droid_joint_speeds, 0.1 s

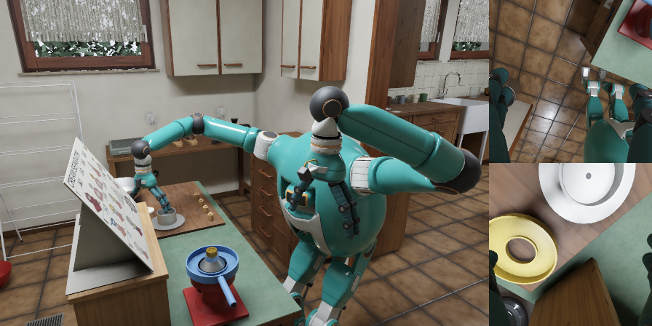R joints 115 87 -96 85 107 -79 -104, 541 -419 119, 0 1 -100, -56 83 1, 126, tips 0 -87 138, 12 86 139, -12 86 139. L joints 132 91 -72 97 -64 115 -43, 441 337 356, 0 -1 -100, 9 -100 1, 126, tips 0 75 145, 12 -74 147, -12 -74 147. Torso joints 400. Base. Camera 941 727 685, -58 -75 -32, -79 61 -1

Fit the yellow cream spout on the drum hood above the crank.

[-0.22, -0.39, 0.07, -1.13, 0.11, -0.12, -0.57, 0.00, 0.000, 0.000, 0.000, 0.000, 0.000, 0.000, 0.000, 0.000, 0.000, 0.00, 0.00, 0.00, 0.00, 0.00, 0.00, -0.01, 0.00, 0.000, 0.000, 0.000, 0.000, 0.000, 0.000, 0.000, 0.000, 0.000, 0.000, 0.000, 0.000, 0.00]
